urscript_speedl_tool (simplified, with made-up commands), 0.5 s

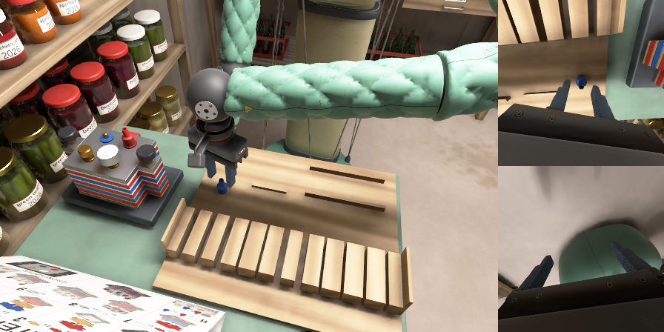R -107 1242 957, 45 87 20, -10 -18 98, 110. L -63 538 458, 0 100 0, -84 0 54, 40. Base. Camera 1441, 0 74 67, 100 1 0

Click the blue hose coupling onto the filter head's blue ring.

right: speedl(in_tool([0.000, 0.000, 0.000, 0.00, 0.00, 0.00]), a=5)
right: rq_move(0)
left: speedl(in_tool([0.000, 0.001, 0.054, 0.00, 0.00, 0.00]), a=5)
left: rq_move(255)
set_base([0.000, 0.000, 0.000])
